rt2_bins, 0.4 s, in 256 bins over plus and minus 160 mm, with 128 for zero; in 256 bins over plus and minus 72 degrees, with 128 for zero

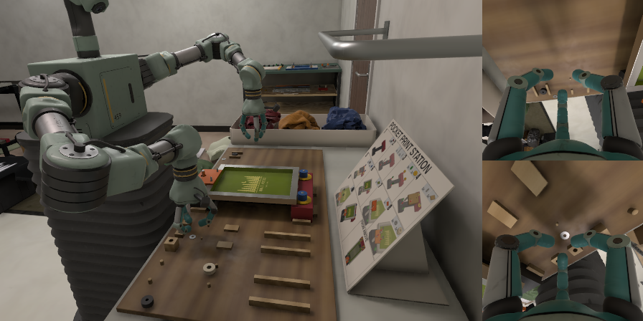R 367 -193 47, 0 0 -100, -95 -31 0, 28, tips 0 -22 132, 19 11 132, -19 11 132. L 456 292 141, 0 0 -100, 34 -94 0, 36, tips 0 26 146, 22 -13 147, -22 -13 146. Base. Camera 661 -829 521, -21 90 -39, 98 21 -6

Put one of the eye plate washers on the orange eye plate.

0 128 128 109 128 128 128 204 128 128 128 128 128 128 128 128 128 128 128 128 128 128 128 191 128 128 128 128 128 128 128 128 128 128 128 128
